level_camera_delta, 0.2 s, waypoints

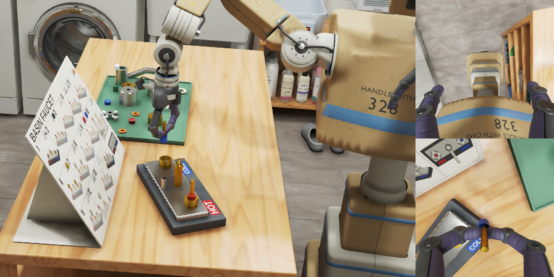R -48 862 1559, 0 100 1, 50 0 87, 4, tips 0 -12 129, 0 9 130. L 517 624 1326, 0 100 0, -99 0 13, 126, tips 0 75 146, 0 -74 147. Base. Camera 1810, 4 48 87, 100 -8 0

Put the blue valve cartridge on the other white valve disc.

R506495456499500500496t500504498i500493496 L500500500500500500500 B500500500
